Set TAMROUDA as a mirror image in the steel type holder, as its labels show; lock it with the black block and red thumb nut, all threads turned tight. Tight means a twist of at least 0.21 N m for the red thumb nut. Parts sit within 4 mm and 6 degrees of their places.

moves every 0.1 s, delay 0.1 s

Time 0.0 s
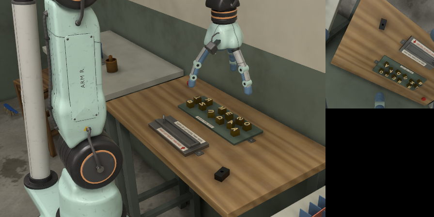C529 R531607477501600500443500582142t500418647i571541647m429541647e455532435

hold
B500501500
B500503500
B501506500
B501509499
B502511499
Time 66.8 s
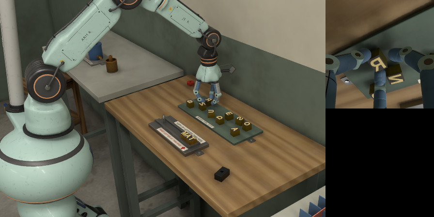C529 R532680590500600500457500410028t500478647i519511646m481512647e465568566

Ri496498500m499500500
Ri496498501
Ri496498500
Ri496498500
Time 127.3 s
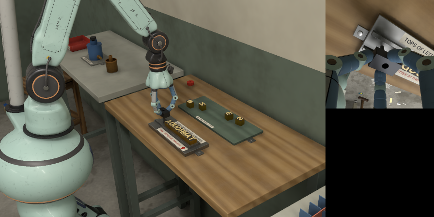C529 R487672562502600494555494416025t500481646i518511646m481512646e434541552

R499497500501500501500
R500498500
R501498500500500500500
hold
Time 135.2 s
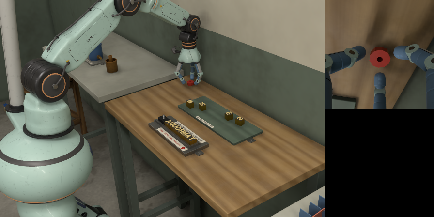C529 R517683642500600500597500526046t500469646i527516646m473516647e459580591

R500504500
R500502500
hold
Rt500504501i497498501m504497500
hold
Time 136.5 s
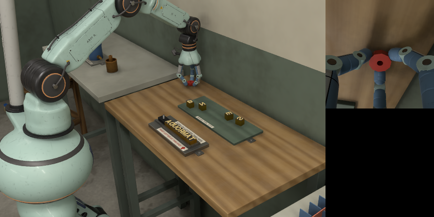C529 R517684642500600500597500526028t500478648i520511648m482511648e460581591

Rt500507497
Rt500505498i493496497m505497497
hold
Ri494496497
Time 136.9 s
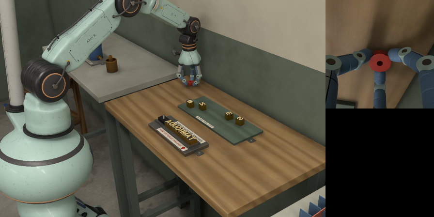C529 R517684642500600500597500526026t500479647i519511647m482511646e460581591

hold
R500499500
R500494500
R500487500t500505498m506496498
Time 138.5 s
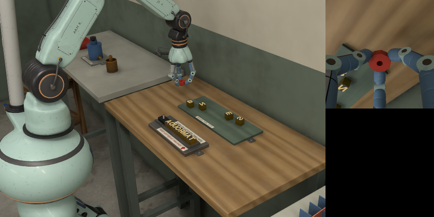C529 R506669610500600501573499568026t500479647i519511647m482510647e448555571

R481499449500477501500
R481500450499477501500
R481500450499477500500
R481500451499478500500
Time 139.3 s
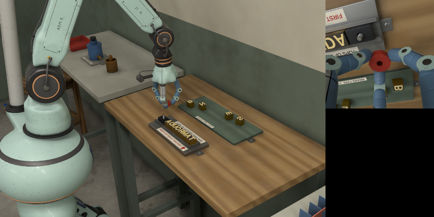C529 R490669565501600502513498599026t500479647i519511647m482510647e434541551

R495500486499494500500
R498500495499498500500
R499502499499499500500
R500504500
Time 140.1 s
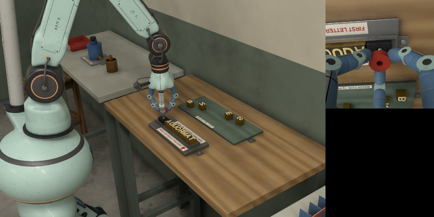C529 R488671560500600500505500600026t500479647i519511647m482510647e434541551

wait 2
R500501500
hold
R499502500
R499502500
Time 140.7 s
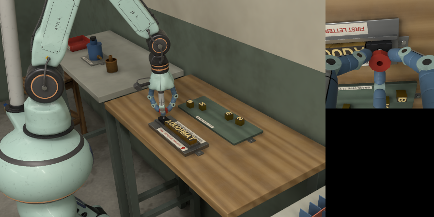C529 R488672560500600500505500600026t500479647i519511647m482510647e435541551

hold
R500502500
R500504500
R500505500
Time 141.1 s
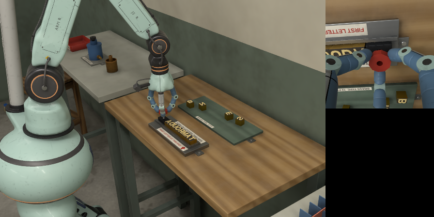C529 R488673560500600500505500600026t500479647i519511647m482510647e436542551

R500505500
R500505500
R500505500
R500504500
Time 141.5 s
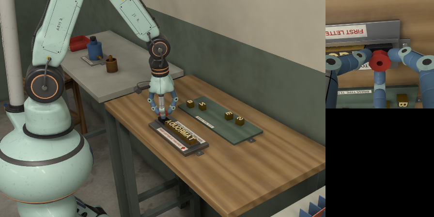C529 R488675560500600500505500600026t500479646i519511647m482510647e437542551

Rm507494496
R500500500
hold
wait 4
R500500500500522500500
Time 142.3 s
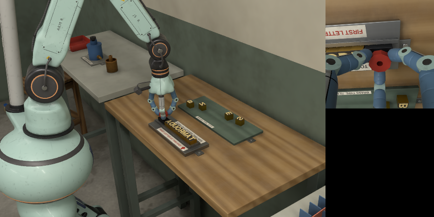C529 R488675560500600500505500600026t500479646i519511647m482510646e438543551

R500500500500543500500t500515493i482489490m517489490
R500500500500551500500t500526486i470482479m529481478
R500500500500551500500t500533479i462478468m537477468
R500500500500552500500
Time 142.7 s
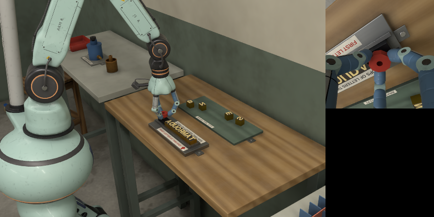C529 R488675560500600500561500580024t500480646i517510646m483510646e438543551

R500500500500552500500
R500499500500553500500
R500499500500552500500
R500499500499551500500
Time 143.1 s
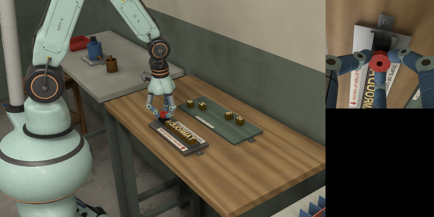C529 R488675560500600500600500505023t500480646i517510646m484510645e438543551

R500499500499553500500
R500499500500551500500
R500499500500552500500
R500499500499552500500
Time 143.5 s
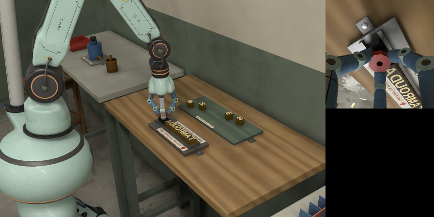C529 R488675560500600500575500433023t500480646i517510646m484510645e438543551

R500499501499553500500
R500499501500553499500
R500499500500553499500
R500499500499551500500i464476468m535476468
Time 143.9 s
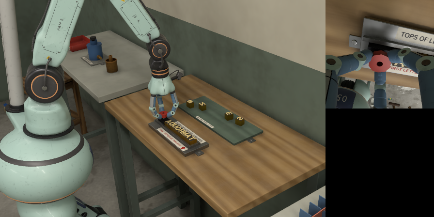C529 R488675560500600500514500401023t500481646i517511646m484510645e438543551

R501499500499551500500
R501499500500552500500
R500499500500552500500
R501499500499552500500
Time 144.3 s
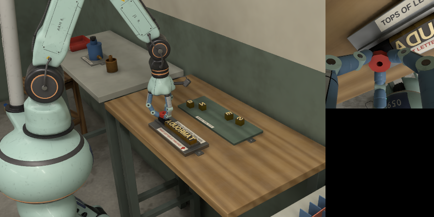C529 R488675560500600500433500426023t500480646i517510646m483510645e438543551

R501499500499548500500
R501499500500530500500
hold
hold
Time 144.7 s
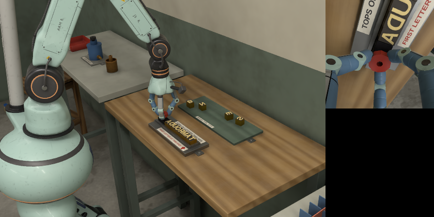C529 R488676560500600500407500463023t500481646i517510646m483510645e438543551

R500499500500500500500
hold
R500500500
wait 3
Rt500528483i468479475m531479475
Rt500513494i485490492m514489492
Rt500499500i501500500m499500500
Rt500497500i502501500m498501500
Rt500496500i503502500m497502500
Rt500495500i505503500m496503500
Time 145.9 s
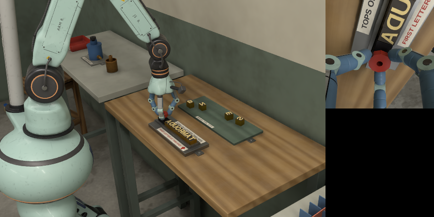C529 R488675560500600500407500463028t500478646i519511646m481511646e438543551

Rt500495500i505503500m495503500
Rt500497500i503501500m496502500
R500500500500499500500
R500499500500481500500
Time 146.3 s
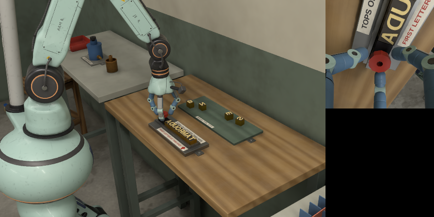C529 R488676560500600500407500463039t500473646i524514646m477514646e438543551

R501498500500459500500
R500499500500448500500
R500499500500445500500
R500499500501444500500
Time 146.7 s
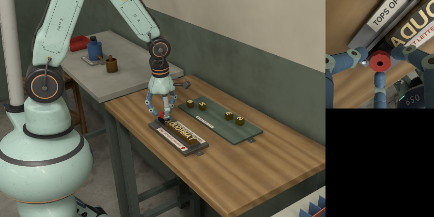C529 R488675560500600500444500417039t500473646i524514646m476514646e437542551

R500500500501444500500
R500500500500444500500
R500500500500445500500
R500500500500445500500
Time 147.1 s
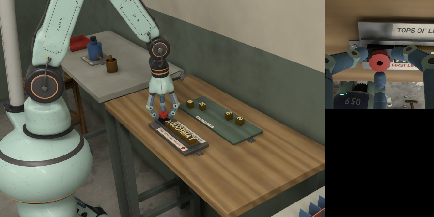C529 R488675560500600500524500403039t500473646i524514646m476514646e437542551

R500500500500444500500
R500500500500444501500
R500500500501443501500
R500500500501444500500
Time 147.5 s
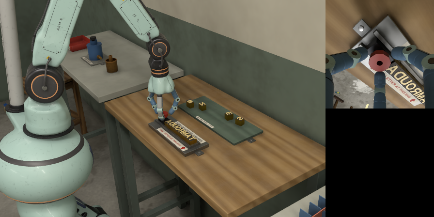C529 R488675560500600500589500454039t500473646i524514646m476514646e437542551

R500500500500445500500
R500500500500445500500
R500500500501444500500
R500499500501445500500
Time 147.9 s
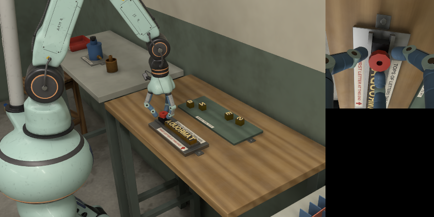C529 R488675560500600500594500534039t500473646i524514646m476514646e437542551

R500499500500445500500
R500500500500444500500
R500500500500445500500
R500500499500445500500
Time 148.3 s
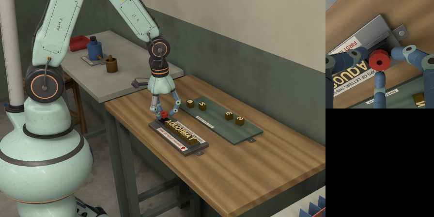C529 R488675560500600501538499592039t500473646i524514646m476514646e437542551

R500500500500444500500
R500500500500444500500
R500500500500444500500
R500500500500444500500
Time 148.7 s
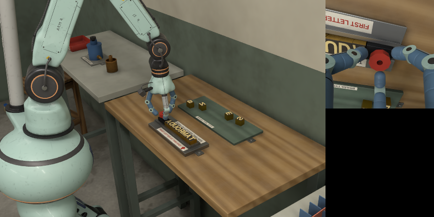C529 R488675560500600500457500590039t500473646i524514646m476514646e437542551

R500500500501444500500
R500500500501445500500
R500501500500446500500
R500501500500462500500
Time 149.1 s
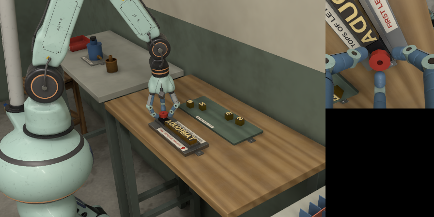C529 R488675560500600500404500529039t500473646i524514646m476514646e437542551

R500500500500485500500
hold
Rt500502500i497499500m502499500
Rt500504500i496498500m503498500
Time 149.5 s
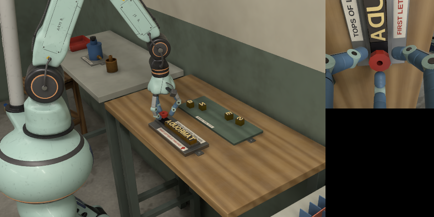C529 R488675560500600500400500506038t500473646i523514646m476514646e437542551

hold
Rt500504500i496498500m503498500
Rt500504500i496498500m503498500
Ri496498500
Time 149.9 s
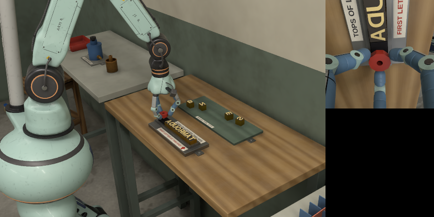C529 R488675560500600500400500506030t500477646i519511647m480512646e437542551

Rt500498500i501500500m503498500
Rt500498500i501500500m503498501
Rt500504498i494496497m504498498
Rt500517493i479488489m518490490
R500500500500501500500t500520491i476486486m522488486
R500500500500519500500i476486486m522488487
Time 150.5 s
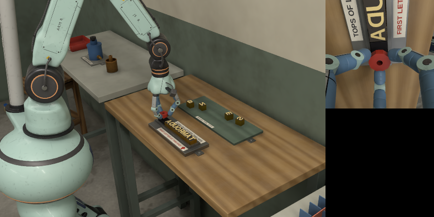C529 R488675560500600500400500506026t500478646i518510646m482510646e437542551

R500500500500541500500t500521489i473485482m526485483
R500500500500552500500t500523488i470485480m527483481
R500500500499555500500t500526486i467483476m530481477
R500500500499556500500t500528483i464482471m533479473
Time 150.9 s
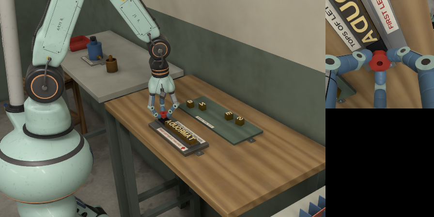C529 R488675560500600500415500553024t500480645i518509646m483511645e437542551

R500500501500555500500t500530481i461480467m536477469
R500499500500555500500
R501499500500555500500i461481468
R501500501500556500500
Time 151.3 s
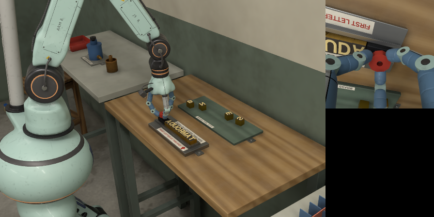C529 R488675560500600500493500600023t500481645i517508646m483511645e437542551

R501499500500555500500
R501499500499556500500
R501500500499556500500
R501499500500556500500t500530481i460482467m535477469
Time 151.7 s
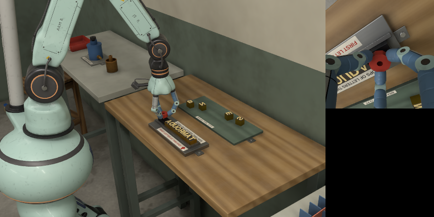C529 R488675560500600500569500573023t500481645i517508646m483511645e438543551

R501499500500556500500
R501500500499557500500
R501499500499557500500
R501499499500556500500
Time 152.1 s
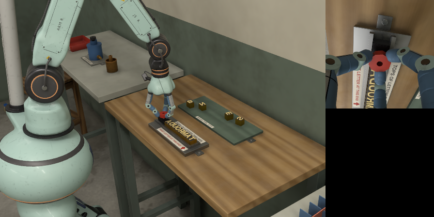C529 R488675560500600500600500507023t500481645i517509645m483511645e438543551

R500500499500556500500i461483468
R500499499499555500500
R500499499499555500500
R500500499500556500500
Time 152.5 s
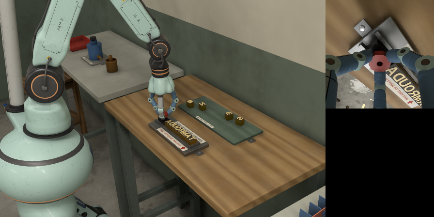C529 R488675560500600500565500424023t500481645i517509645m483510645e438543551

R500500499500555500500
R499499499499556500500
R499499500499555500500
R499500500499555500500
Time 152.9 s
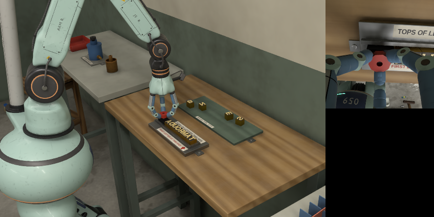C529 R488675560500600500487500401023t500481645i516509645m483510645e438543551

R499500500500555500500
R499499500500556500500
R499499500499553500500i460483467
R499500500499537500500
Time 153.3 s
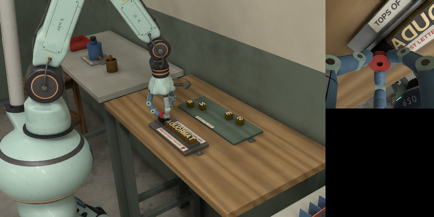C529 R488675560500600500418500443023t500481645i516509645m483510645e438543551

R499499500500515500500
Rm535478470
hold
Rt500526485i465484474m532480476
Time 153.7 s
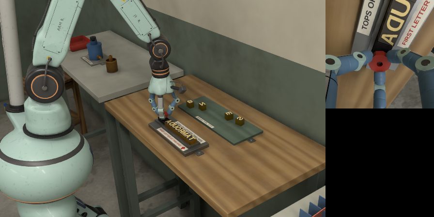C529 R488675560500600500407500463023t500481645i516510645m482510645e438543551

Rt500512495i483493492m515491492
Rt500499500i501500500m500500501
R499500501t500497500i502501500m498501500
Rt500496500i503502500m497502500
hold
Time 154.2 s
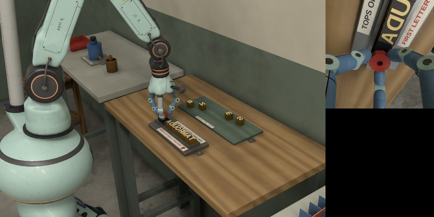C529 R488675560500600500407500463029t500477646i519511646m480511646e438543551

R500500500
Rt500500499
R500500500500498500500i502501500
R500500500500481500500t500499500i503501500m499501500
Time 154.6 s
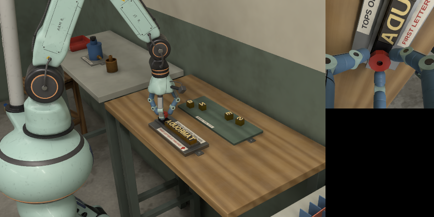C529 R488675560500600500408500462032t500476645i520512646m478513646e438543551

R500500500500459500500t500498501m498501500
R500499500501448500500t500497501i502501500
R500499500501445500500t500498501
R500500500500444500500i501501500
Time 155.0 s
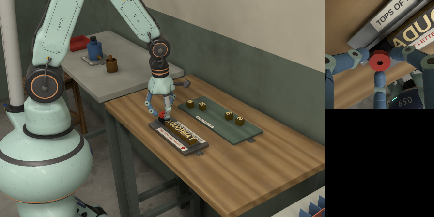C529 R488675560500600500454500411037t500473646i523513646m477513646e437542551

R500500500500445500500t500499501
R500500500500444500500
R500500500501445500500
R500500500501444500500
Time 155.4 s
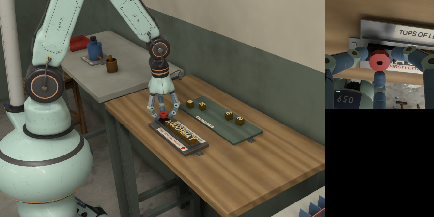C529 R488675560500600500535500406039t500472647i523514646m476514646e437542551

R500500500500444500500
R500500500500445500500
R500500500500445500500
R500500500500445500500
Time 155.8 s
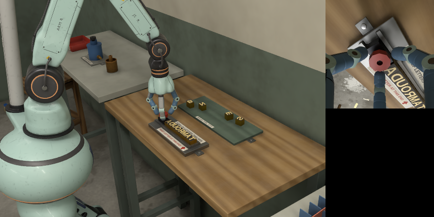C529 R488675560501600500593499463039t500472647i523514646m476514646e437542551

R500500500500445501500
R500500500500445501500
R500501500501443500500
R500501500501444500500
